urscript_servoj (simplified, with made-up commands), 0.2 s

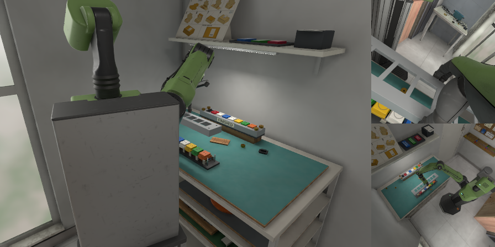R joints -53 138 64 86 44, 474 -404 1036, -3 0 -100, -30 96 1, 78, tips 15 2 125, 24 95 126, 6 95 125, -10 43 56. Torso joints 679. Base. Camera -575 65 1483, 83 -39 -40, -41 -91 1
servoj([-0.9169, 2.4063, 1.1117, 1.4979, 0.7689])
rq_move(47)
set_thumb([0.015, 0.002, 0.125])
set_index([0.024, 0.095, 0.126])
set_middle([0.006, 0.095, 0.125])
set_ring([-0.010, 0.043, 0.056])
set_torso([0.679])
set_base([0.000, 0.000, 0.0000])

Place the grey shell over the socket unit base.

servoj([-0.9079, 2.4068, 1.1034, 1.5160, 0.7743])
rq_move(87)
set_thumb([0.017, 0.039, 0.121])
set_index([0.023, 0.075, 0.126])
set_middle([0.005, 0.074, 0.123])
set_torso([0.652])
set_base([0.000, 0.000, 0.0004])
